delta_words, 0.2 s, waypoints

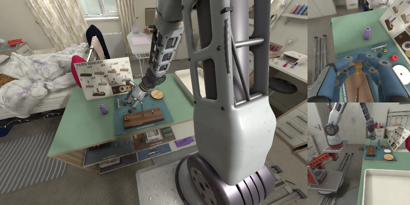R -155 459 426, -66 75 0, -1 -1 100, 0, tips 18 -7 143, 18 5 142, -18 14 146, -18 -15 146. Base. Head -16 47. Camera 1420, 0 74 68, 100 0 0

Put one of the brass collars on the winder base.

R right 40 up 26 near 2 cw 3t500509495i500487493m500476488r500523489 B500500500
